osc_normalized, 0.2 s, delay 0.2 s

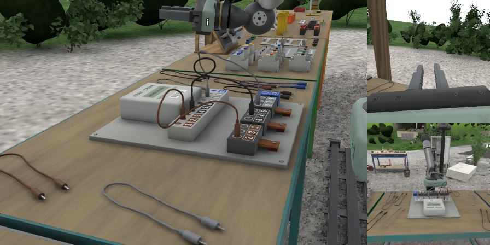R 588 24 1090, 97 24 6, 22 -96 18, 22. Base. Camera 205 916 1170, 33 -88 -35, -94 -35 -1

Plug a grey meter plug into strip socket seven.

[-0.037, 0.317, -0.012, 0.041, 0.025, -0.109, 0.61, 0.000, 0.000, 0.000]
